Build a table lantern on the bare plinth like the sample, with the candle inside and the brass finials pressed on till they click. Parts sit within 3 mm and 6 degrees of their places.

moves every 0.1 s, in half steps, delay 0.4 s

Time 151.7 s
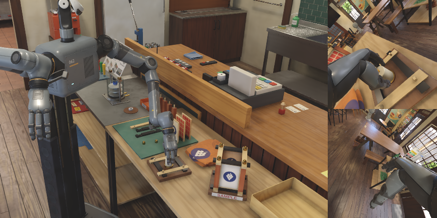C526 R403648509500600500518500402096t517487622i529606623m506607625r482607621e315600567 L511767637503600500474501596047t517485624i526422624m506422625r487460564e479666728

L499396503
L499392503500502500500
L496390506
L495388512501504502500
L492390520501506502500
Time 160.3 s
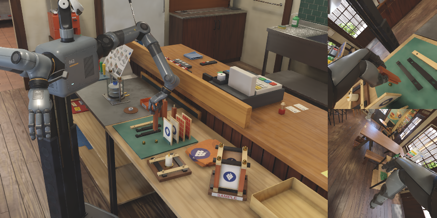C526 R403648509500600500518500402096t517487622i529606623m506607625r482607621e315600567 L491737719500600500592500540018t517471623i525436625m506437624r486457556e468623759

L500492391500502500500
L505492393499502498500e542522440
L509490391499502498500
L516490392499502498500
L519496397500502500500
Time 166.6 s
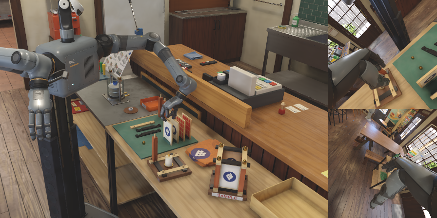C526 R403648509500600500518500402096t517487622i529606623m506607625r482607621e315600567 L512724678500600499593500537035t517479623i526428625m506428624r487459566e484633739

L513506609
L507504610500498500500
L501504611501498502500
L494504610501498502500
L487504609500498500500
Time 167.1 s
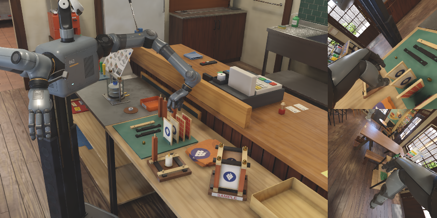C526 R403648509500600500518500402096t517487622i529606623m506607625r482607621e315600567 L521726707500600500592500540035t517479623i526428625m506428624r487459566e480631747

L480504610502496499500
L473504609e477486522
L469502604500498500500e482484518
L464502604500498500500
L457504603
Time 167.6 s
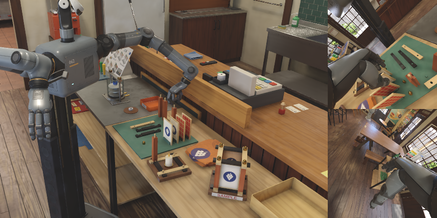C526 R403648509500600500518500402096t517487622i529606623m506607625r482607621e315600567 L521727734499600499591501541035t517479623i526428625m506428624r487459566e474630754

L457514594501498502500
L461526584
L473534558500498500500
L488536526
L498526505502500499500
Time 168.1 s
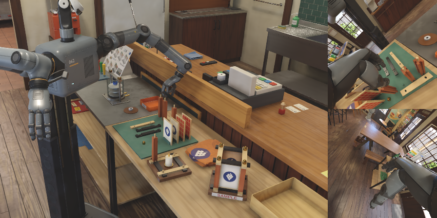C526 R403648509500600500518500402096t517487622i529606623m506607625r482607621e315600567 L511728766499600500590501544035t517479623i526428625m506428624r487459566e468627760

L500512500
hold
hold
hold
hold
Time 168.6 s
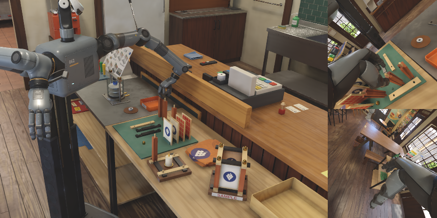C526 R403647509500600500518500402096t517487622i529606623m506607625r482607621e315600567 L506736777499600499589501545035t517479623i526428625m506428624r487459566e467633761

hold
hold
L500502500
L499512498500498500500
L499528498
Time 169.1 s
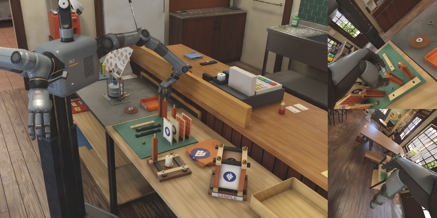C526 R402647509500600500518500402096t517487622i529606623m506607625r482607621e315600567 L506736777499600500589501545035t517479623i526428625m506428624r487459566e467633760

L499546498498498501500
L500556500
L500550500
L501536502502500499500
L500520500
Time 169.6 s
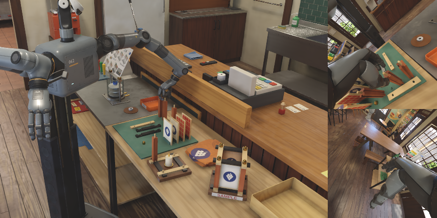C526 R402648509500600500518500402096t517487622i529606623m506607625r482607621e315600567 L506739776499600500589501546035t517479623i526428625m506428624r487459566e468635760

hold
hold
hold
Lt500497500i500503500m500503500
Lt500495500i499505500m500505500
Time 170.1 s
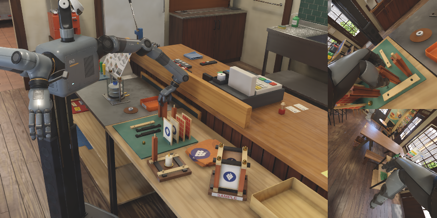C526 R403647509500600500518500402096t517487622i529606623m506607625r482607621e315600567 L506751776499600499589501546035t517479623i526428625m506428624r487459566e470646755

Lt500495500i499505500
Lt500496500i499506500m500505500
Lt500496500i499506500m500505500
Lt500496500i499506500m500505500
Lt500501500i500501500m500505500
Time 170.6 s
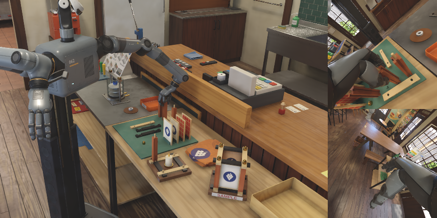C526 R403648509500600500518500402096t517487622i529606623m506607625r482607621e315600567 L506751776499600499589501546030t517477623i526430625m506430624r487459566e470646756

Lt500497499i500503499m500501499
Lt501490497i500506498m500503498r500500498
Lt502482495i499509497m500505497r500500497
Lt502481495i499510497m500507497
Lr500500497
